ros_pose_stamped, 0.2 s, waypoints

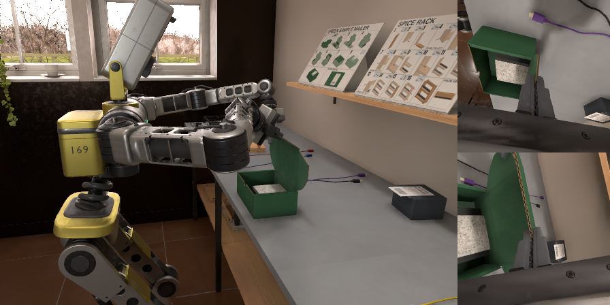R 521 -43 254, 74 48 -47, 53 1 85, 2. L 569 151 185, 1 -42 -91, 100 2 0, 2. Base. Camera 141 -1064 511, 20 94 -28, 98 -21 1
right_pose: {position: {x: 0.5212, y: -0.0426, z: 0.2543}, orientation: {x: 0.513, y: 0.687, z: 0.483, w: 0.180}}
right_gripper: {position: 0.0021}
left_pose: {position: {x: 0.5688, y: 0.1509, z: 0.1853}, orientation: {x: 0.685, y: 0.696, z: -0.149, w: 0.154}}
left_gripper: {position: 0.0018}
base: {forward: 0.0000, left: 0.0000, turn_left: 0.000}

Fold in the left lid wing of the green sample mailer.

right_pose: {position: {x: 0.5156, y: -0.0430, z: 0.2389}, orientation: {x: 0.444, y: 0.660, z: 0.545, w: 0.263}}
right_gripper: {position: 0.0001}
left_pose: {position: {x: 0.5690, y: 0.1512, z: 0.1854}, orientation: {x: 0.684, y: 0.697, z: -0.150, w: 0.153}}
left_gripper: {position: 0.0000}
